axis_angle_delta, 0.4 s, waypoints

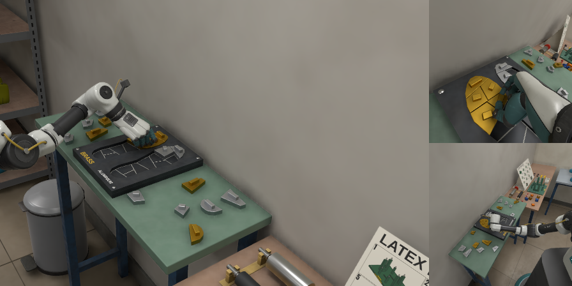R 498 -525 32, 34 -5 -94, -9 -100 1, 8, tips 18 31 107, 18 61 108, 7 45 63, -10 42 56, -22 42 51. Base. Camera -680 -1198 829, 81 29 -50, 37 -92 7

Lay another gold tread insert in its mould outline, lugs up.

position: 0.0 0.3 1.2; rotation: 0.99 -0.10 0.00 3.7; gripper: 1.5; thumb: -0.1 -0.4 -0.1; index: -0.1 0.7 -0.1; middle: 0.0 -0.1 0.6; ring: 0.1 -0.3 0.3; little: 0.1 -0.3 0.3
base: 0.0 0.0 0.0
